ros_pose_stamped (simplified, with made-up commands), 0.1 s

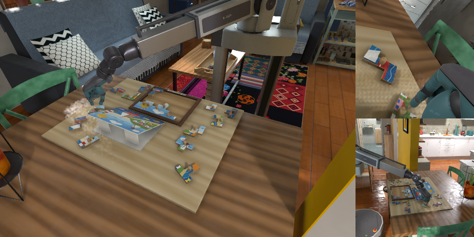R 662 -552 58, 0 0 -100, 50 -87 0, 7, tips 15 29 122, 15 66 123, 6 36 87, -9 31 78, -19 32 70. Base. Camera 1240 93 596, -72 -31 -63, -39 92 0
pose: {position: {x: 0.6616, y: -0.5522, z: 0.0575}, orientation: {x: 0.966, y: 0.260, z: 0.000, w: 0.002}}
gripper: {position: 0.0069}
thumb: {thumb_x: 0.0147, thumb_y: 0.0293, thumb_z: 0.1217}
index: {index_x: 0.0153, index_y: 0.0662, index_z: 0.1227}
middle: {middle_x: 0.0060, middle_y: 0.0362, middle_z: 0.0871}
ring: {ring_x: -0.0088, ring_y: 0.0313, ring_z: 0.0782}
little: {little_x: -0.0186, little_y: 0.0320, little_z: 0.0704}
base: {forward: 0.0000, left: 0.0000, turn_left: 0.000}

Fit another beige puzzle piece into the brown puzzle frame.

pose: {position: {x: 0.6660, y: -0.5541, z: 0.0433}, orientation: {x: 0.966, y: 0.260, z: 0.001, w: 0.003}}
gripper: {position: 0.0074}
thumb: {thumb_x: 0.0148, thumb_y: 0.0287, thumb_z: 0.1218}
index: {index_x: 0.0151, index_y: 0.0666, index_z: 0.1231}
ring: {ring_x: -0.0084, ring_y: 0.0313, ring_z: 0.0779}
little: {little_x: -0.0183, little_y: 0.0321, little_z: 0.0707}
